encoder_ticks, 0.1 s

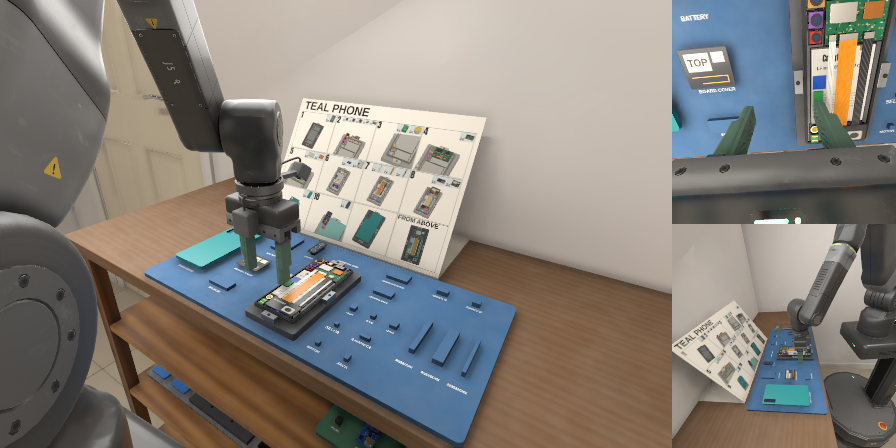R joints -26 44 105 0 32 32, 454 122 53, 0 -1 -100, -10 -100 1, 61. Torso joints 487. Camera 44 -223 384, 80 43 -43, 48 -88 1
1748,2550,3239,2042,2407,2417,61,487

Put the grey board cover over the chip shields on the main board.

1716,2586,3160,2046,2449,2446,61,487
